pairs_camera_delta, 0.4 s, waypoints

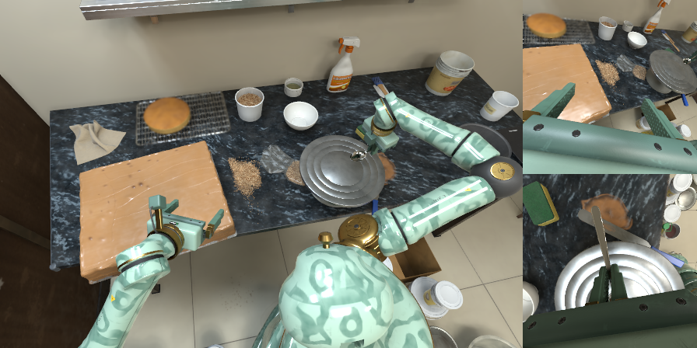R 383 -83 922, 14 46 88, 43 77 -47, 6. L -158 87 656, 23 -34 91, 97 18 -17, 110. Camera 1779, 2 -54 -84

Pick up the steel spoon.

R: position x=+11 y=+31 z=+2 rotation rx=-0.6 ry=+10.3 rz=+16.1 grip=-3 | L: position x=+0 y=+0 z=+1 rotation rx=+0.0 ry=-0.1 rz=+0.0
